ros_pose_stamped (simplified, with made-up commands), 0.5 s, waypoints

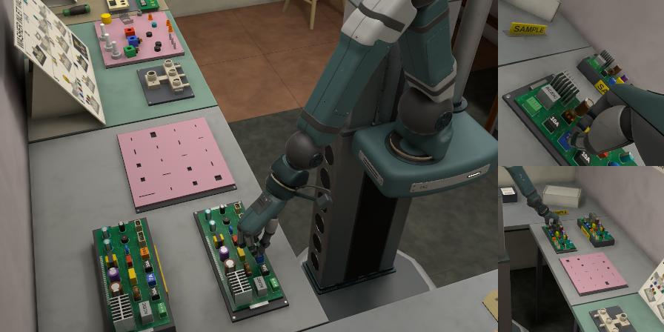R 179 -429 48, 4 1 -100, 18 -98 0, 0, tips 15 41 125, 17 54 126, 6 44 75. Base. Camera 832 -668 909, -70 24 -67, 32 95 0
pose: {position: {x: 0.1791, y: -0.4286, z: 0.0478}, orientation: {x: -0.996, y: -0.089, z: -0.020, w: 0.001}}
gripper: {position: 0.0000}
thumb: {thumb_x: 0.0151, thumb_y: 0.0406, thumb_z: 0.1248}
index: {index_x: 0.0165, index_y: 0.0541, index_z: 0.1260}
middle: {middle_x: 0.0064, middle_y: 0.0437, middle_z: 0.0746}
base: {forward: 0.0000, left: 0.0000, turn_left: 0.000}

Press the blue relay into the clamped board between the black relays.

pose: {position: {x: 0.1791, y: -0.4286, z: 0.0378}, orientation: {x: -0.993, y: -0.119, z: 0.001, w: -0.001}}
thumb: {thumb_x: 0.0160, thumb_y: 0.0538, thumb_z: 0.1202}
index: {index_x: 0.0185, index_y: 0.0419, index_z: 0.1210}
middle: {middle_x: 0.0065, middle_y: 0.0437, middle_z: 0.0698}
base: {forward: 0.0006, left: 0.0000, turn_left: -0.001}
